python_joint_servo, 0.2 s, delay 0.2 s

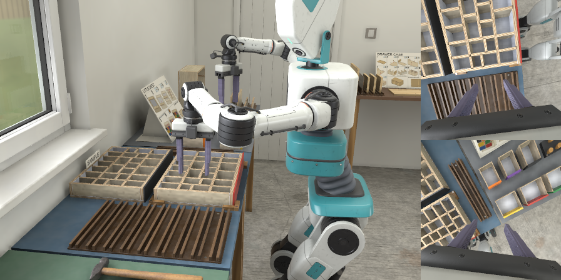R joints 137 70 -122 106 -72 98 68, 400 -380 239, 0 0 -100, -58 -82 0, 78. L joints 91 50 -84 111 -87 95 -28, 428 211 145, 1 -1 -100, -100 -2 -1, 74. Torso joints 329. Base. Camera 151 1437 666, 17 -93 -32, -98 -18 0
right.servo_j([2.392, 1.217, -2.135, 1.848, -1.255, 1.710, 1.189])
right.gripper.move(0.078)
left.servo_j([1.589, 0.868, -1.475, 1.934, -1.524, 1.661, -0.483])
left.gripper.move(0.074)
torso.move(0.329)
base.move(0.000, 0.000, 0.000)

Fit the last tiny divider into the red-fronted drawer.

right.servo_j([2.408, 1.214, -2.154, 1.849, -1.249, 1.704, 1.187])
right.gripper.move(0.128)
left.servo_j([1.624, 0.978, -1.442, 1.973, -1.472, 1.715, -0.547])
left.gripper.move(0.128)
